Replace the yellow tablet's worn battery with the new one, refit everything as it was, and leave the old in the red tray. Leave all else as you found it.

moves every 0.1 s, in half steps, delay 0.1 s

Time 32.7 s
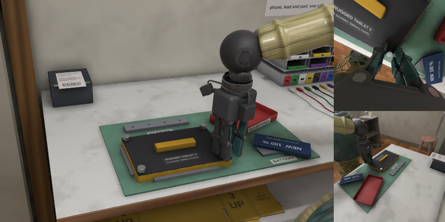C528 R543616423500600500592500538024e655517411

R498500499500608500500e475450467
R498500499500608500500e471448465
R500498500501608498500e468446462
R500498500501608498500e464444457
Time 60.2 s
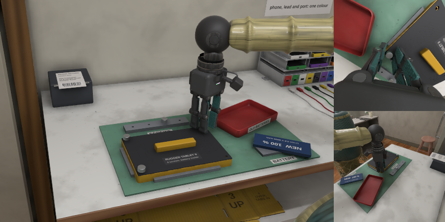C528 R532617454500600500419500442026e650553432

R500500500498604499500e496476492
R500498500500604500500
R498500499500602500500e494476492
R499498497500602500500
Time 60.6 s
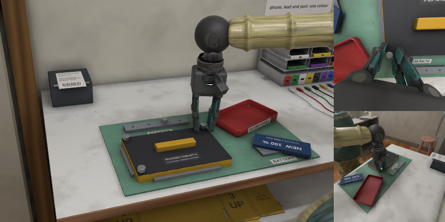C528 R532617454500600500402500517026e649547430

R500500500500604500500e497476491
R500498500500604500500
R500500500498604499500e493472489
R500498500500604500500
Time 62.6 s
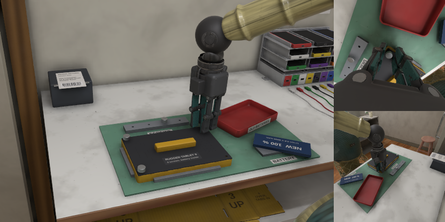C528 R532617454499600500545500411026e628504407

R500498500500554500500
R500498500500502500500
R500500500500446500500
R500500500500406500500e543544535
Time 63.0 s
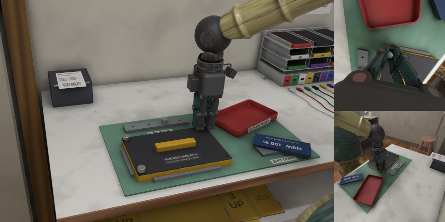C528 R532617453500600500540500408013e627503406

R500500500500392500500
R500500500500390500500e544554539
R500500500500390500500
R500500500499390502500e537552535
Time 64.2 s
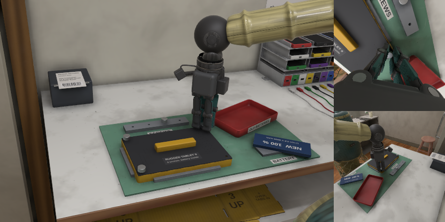C528 R532617454500600500527500596013e646533425

R499498497500396500500
R499498497500396500500e510536514
R499498497500396500500
R498498499500396500500e508534513
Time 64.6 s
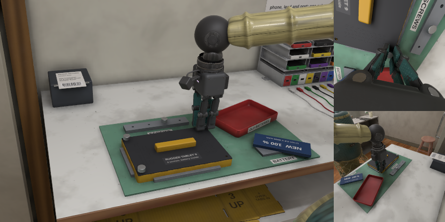C528 R533617454500600500449500586013e648540428

R498498499500396500500
R500500500500398500500e506530513
R501498498500398500500
R501498498500396500500e505528510
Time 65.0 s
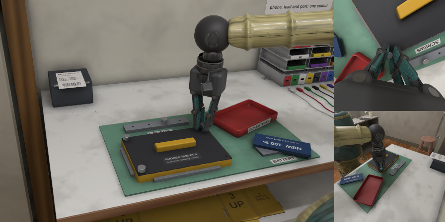C528 R532617454500600500403500525013e649547430

R499498497500396500500
R498498499500396500500e503528509
R498498499500396500500
R499500497500396500500e504526508
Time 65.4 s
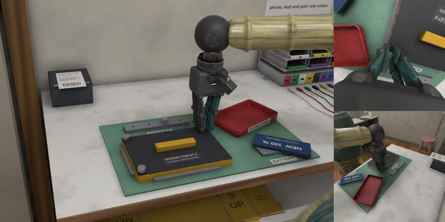C528 R532617454500600500415500448013e650553432

R499498497500412500500
R501498498498454499500
hold
R498498499500498500500
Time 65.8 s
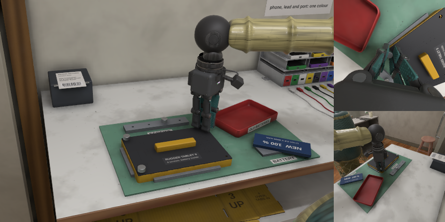C528 R532617454500600500442500418013e650555433

hold
hold
R498498499500502500513
R501498498500510500500
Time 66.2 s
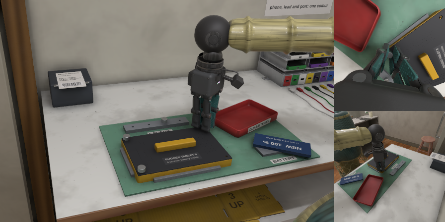C528 R532617454500600500442500418014e650555433

R501500498500546500500e501494498
R500500500500584500500
R498500499500600500500e498480493
R498498499500602500500
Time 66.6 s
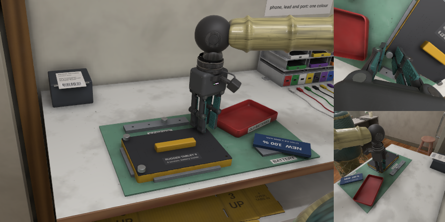C528 R532617454500600500409500459026e650552432

R500500500500602500500e496476492
R500500500500604500500
R498500499500604500500e499476491
R499498497500604500500
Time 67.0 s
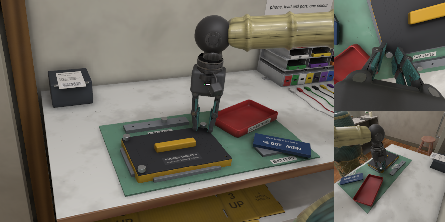C528 R532617454500600500407500537026e649546430

R500498500500604500500e495472490
R500498500500602500500
R500500500498602499500e495472488
R500500500500604500500
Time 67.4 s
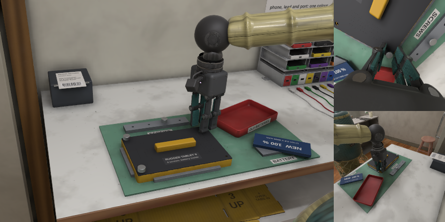C528 R532617454500600500461500592026e648540428

R500498500500604500500e492470487
R499498497500604500500
R500500500500604500500e488468486
R500500500500602500500
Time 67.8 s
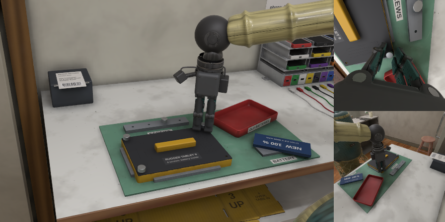C528 R532617454500600500539500592026e645532424

R500500500500602500500e485464482
R498498499500604500500e485464482
R498498499498604499500
R500498500498606499500e478458478
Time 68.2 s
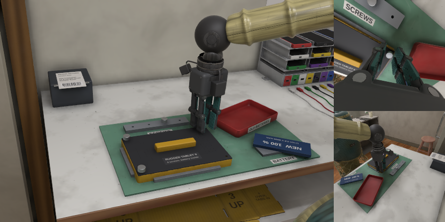C528 R532617454500600500593500537026e642523420

R501498498500608500500e478458476
R501500498500608500500e475456473
R500498500501608498500e469454471
R500498500501608498500
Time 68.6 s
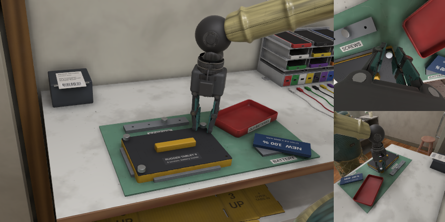C528 R532617454500600500590500456026e636514414

R500500500500608500500e463450465
R500498500500608500500e461454464
R500500500500598500481
R498498499500558500500e474474477
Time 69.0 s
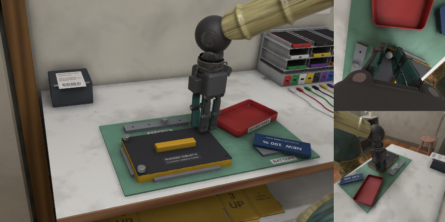C528 R532617454500600500530500405023e627503406

R498498499500508500500
R500500500500452500500e525524521
R500498500500410500500
R500498500500392500500e545550538
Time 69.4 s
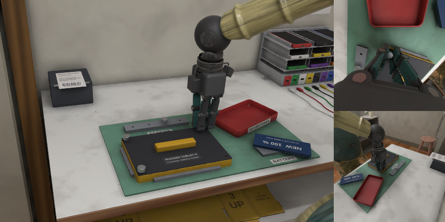C528 R532617454500600500555500417013e630507409

R500498500502390501500e544554539
R500498500499390502500
R500498500499392502500e534550532
R498498499500392500500e531550529
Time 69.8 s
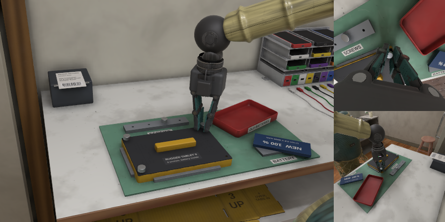C528 R532617454500600500599500486013e638518417

R499498497500392500500
R501498498499394502500e524544524
R499498497500394500500e524546524
R500498500500396500500
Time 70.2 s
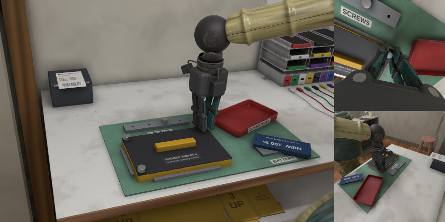C528 R532617454500600500578500563013e644528422

R498498499500396500500e515538518
R498498499500396500500
R501498498497396501500e513538517
R501498498500396500500
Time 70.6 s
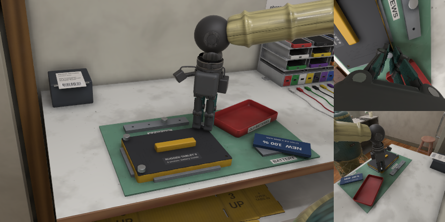C528 R532617454500600500509500600013e647536426

R499498497500396500500e510534514
R498498499500398500500
R498498499500398500500e508532513
R499498497500396500500
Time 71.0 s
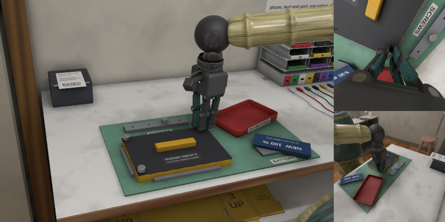C528 R532617454500600501435500576013e648543429

R501498498497396501500e507530511
R501498498500396500500
R498498499500396500500e505530510
R498498499500396500500
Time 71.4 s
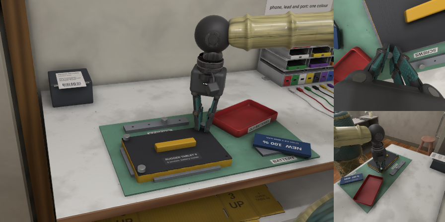C528 R532617454500600500400500507013e650549431

R499498497499396502500e506526508
R499498497500396500500
R498498499500396500500e501526509
R498498499499410502500
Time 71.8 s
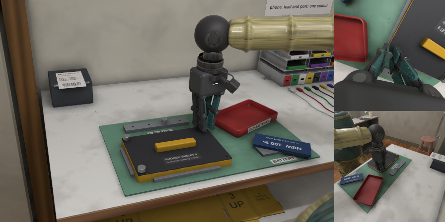C528 R532617454500600500426500433013e650554433

R501498498499450502500
R501498498500484500500
hold
hold
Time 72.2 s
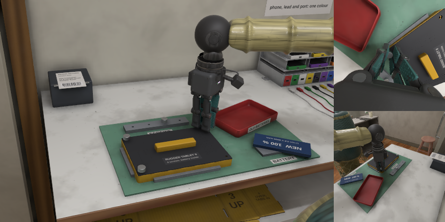C528 R532617454500600500443500418013e651555433

R498498499500502500513
R498498499500510500500
R498498499500546500500e501494498
R501500498500584500500
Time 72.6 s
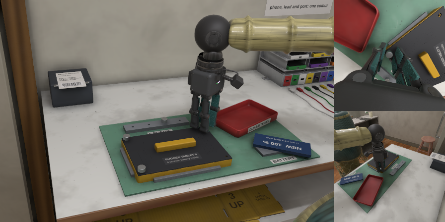C528 R532617454500600500431500428026e650555433

R501500498500600500500e498480493
R499498497498602499500
R500500500498604499500e496476492
R500498500500604500500
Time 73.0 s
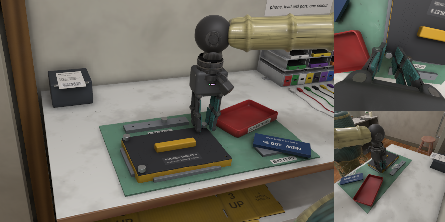C528 R532617454500600500400500498026e650549431

R500500500500602500500e496478492
R498498499500602500500
R500500500501604498500e493472489
R500498500501604498500
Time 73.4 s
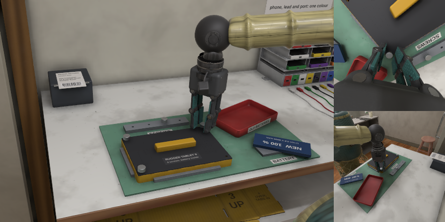C528 R532617454500600500428500570026e649543429

R500500500500604500500e493472489
R498498499500604500500
R499500497500602500500e491470489
R498498499500602500500
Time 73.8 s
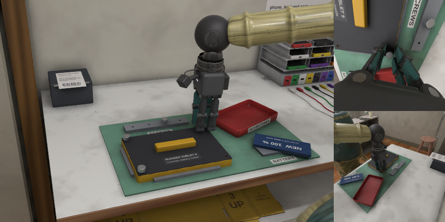C528 R532617453500600500500500600026e647537426

R502498501500604500500e490468484
R500498500500604500500
R500500500500604500500e487466483
R498498499500604500500
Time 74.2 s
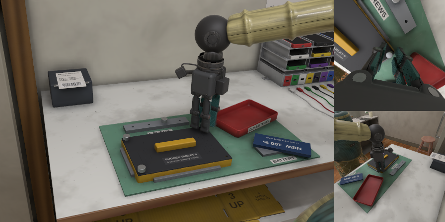C528 R532617454500600500572500570026e644529423

R500500500500604500500e483464482
R500498500500604500500
R501500498498606499500e478458478
R501498498500608500500e475456475
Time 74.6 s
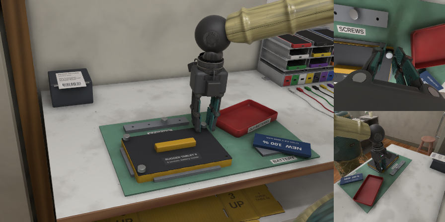C528 R532617453500600500600500496026e640520418

R500500500500608500500e471454472
R500500500500608500500e468454469
R498498499500610500500e462452467
R498498499500610500500e459450464
